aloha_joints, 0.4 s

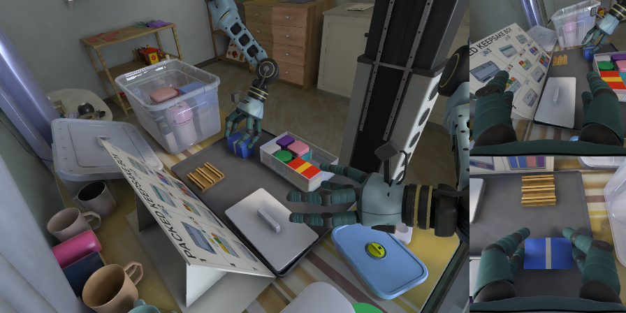R joints 56 54 -131 116 -20 -63 -148, 340 -232 62, 65 1 -76, 1 -100 0, 48, tips 19 -34 131, 19 30 131, -19 46 131, -19 -44 131. L joints -2 -8 25 91 -113 94 157, 431 131 177, 31 -91 -28, -93 -24 -28, 112, tips 19 66 131, 19 -66 131, -19 -66 131, -19 66 131. Torso joints 758. Base. Camera 688 308 513, -40 -66 -63, -79 60 -12
[-0.035, -0.147, 0.436, 1.588, -1.976, 1.649, 2.746, 1.00, 0.019, 0.066, 0.131, 0.019, -0.066, 0.131, -0.019, -0.066, 0.131, -0.019, 0.066, 0.131, 0.978, 0.949, -2.283, 2.023, -0.352, -1.103, -2.577, 0.43, 0.019, -0.034, 0.131, 0.019, 0.030, 0.131, -0.019, 0.046, 0.131, -0.019, -0.044, 0.131, 0.758, 0.000, 0.000, 0.000]

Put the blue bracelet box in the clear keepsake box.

[-0.035, -0.147, 0.436, 1.588, -1.975, 1.649, 2.746, 1.00, 0.019, 0.066, 0.131, 0.019, -0.066, 0.131, -0.019, -0.066, 0.131, -0.019, 0.066, 0.131, 1.093, 1.080, -2.286, 2.274, -0.273, -1.179, -2.721, 0.62, 0.019, -0.043, 0.131, 0.019, 0.042, 0.132, -0.019, 0.040, 0.131, -0.019, -0.040, 0.131, 0.758, 0.000, 0.000, 0.000]
